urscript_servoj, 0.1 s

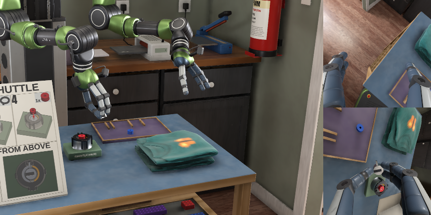R joints -16 8 89 8 -104 9, 550 -71 965, 50 17 -85, 85 6 52, 16, tips 0 -16 146, 12 17 147, -12 17 146. L joints 24 -5 99 50 -70 70, 545 320 984, 53 11 -84, 36 -93 10, 126, tips 0 75 145, 12 -74 147, -12 -74 147. Torso joints 814. Base. Camera 1860 -840 1497, -75 58 -32, 60 80 3
servoj([-0.2720, 0.1337, 1.5512, 0.1372, -1.8128, 0.1525]) # right
rq_move(223) # right
set_thumb([0.000, -0.016, 0.146]) # right
set_index([0.012, 0.017, 0.147]) # right
set_middle([-0.012, 0.017, 0.146]) # right
servoj([0.4104, -0.0875, 1.7269, 0.8739, -1.2229, 1.2161]) # left
rq_move(0) # left
set_thumb([0.000, 0.075, 0.145]) # left
set_index([0.012, -0.074, 0.147]) # left
set_middle([-0.012, -0.074, 0.147]) # left
set_torso([0.814])
set_base([0.000, 0.000, 0.0000])

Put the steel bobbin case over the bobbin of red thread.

servoj([-0.2492, 0.1382, 1.5602, -0.0456, -1.8141, -0.0507]) # right
rq_move(252) # right
set_thumb([0.000, -0.010, 0.143]) # right
set_index([0.012, 0.012, 0.145]) # right
set_middle([-0.012, 0.013, 0.145]) # right
